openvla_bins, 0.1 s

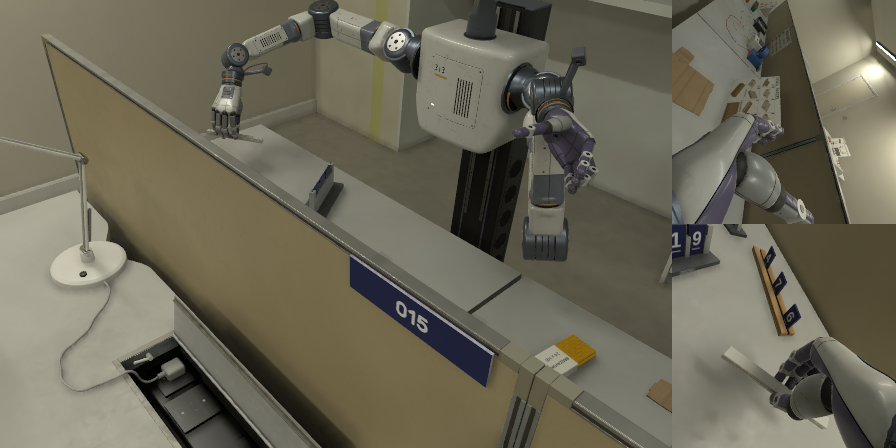R -304 -273 1752, -1 82 57, -17 56 -81, 10, tips 16 36 125, 22 62 125, 3 60 123, -12 70 122, -28 72 109. L 340 -113 929, -71 38 -60, -68 -61 41, 96, tips 15 12 123, 21 -106 124, 4 -106 125, -13 -107 122, -28 -104 102. Base. Camera 1626, 1 -82 -57

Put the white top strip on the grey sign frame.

135 127 120 128 124 125 0 128 128 128 128 128 128 128 128 128 128 128 128 128 128 128 128 128 128 128 128 128 255 128 128 128 128 128 128 128 128 128 128 128 128 128 128 128 128 128 128
